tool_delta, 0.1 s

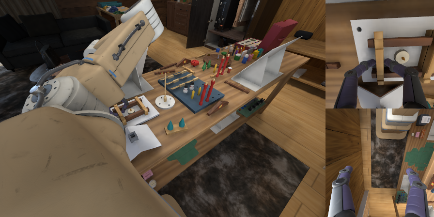R 382 233 -33, 0 100 0, -57 0 82, 126, tips 0 -74 146, 0 74 147. L -227 488 455, 0 100 0, 84 0 55, 19, tips 0 19 145, 0 -17 145. Base. Head 55 45. Camera 538, 0 71 70, 100 0 0

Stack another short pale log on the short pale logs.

R500500500500500500500 L500499499500500500505t500503500i500496501 B500500500
